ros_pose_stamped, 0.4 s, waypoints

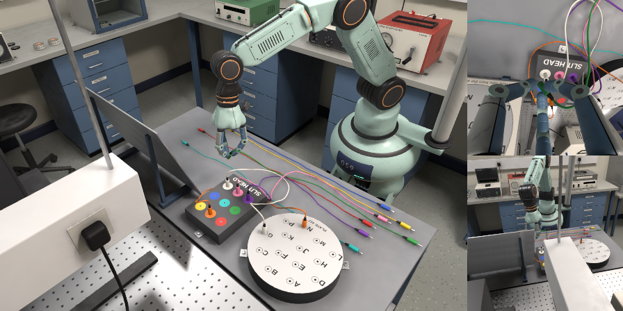R 517 -175 147, 14 12 -98, 31 94 16, 14, tips 0 -23 147, 11 0 143, -11 0 143. Base. Camera 1043 399 766, -53 -57 -63, -70 71 -4
pose: {position: {x: 0.5171, y: -0.1750, z: 0.1467}, orientation: {x: 0.164, y: 0.982, z: 0.071, w: 0.060}}
gripper: {position: 0.0138}
thumb: {thumb_x: 0.0000, thumb_y: -0.0232, thumb_z: 0.1467}
index: {index_x: 0.0107, index_y: 0.0002, index_z: 0.1433}
middle: {middle_x: -0.0108, middle_y: 0.0002, middle_z: 0.1426}
base: {forward: 0.0000, left: 0.0000, turn_left: 0.000}

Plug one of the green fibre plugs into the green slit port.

pose: {position: {x: 0.5853, y: -0.1023, z: 0.1380}, orientation: {x: 0.209, y: 0.936, z: 0.272, w: 0.077}}
gripper: {position: 0.0000}
index: {index_x: -0.0043, index_y: -0.0011, index_z: 0.1356}
middle: {middle_x: 0.0042, middle_y: -0.0019, middle_z: 0.1350}
base: {forward: 0.0001, left: 0.0000, turn_left: 0.000}
